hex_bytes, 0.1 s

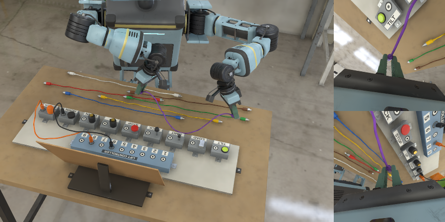R -72 1056 1176, -34 94 3, -56 -17 -81, 13. L 325 1071 1063, 37 91 -18, -22 28 94, 13. Base. Camera 1234, 3 71 71, 100 -4 0

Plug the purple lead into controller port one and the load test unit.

88E81B79681E8FC8B8FFF8838127A47E98E46F4FFD800800800
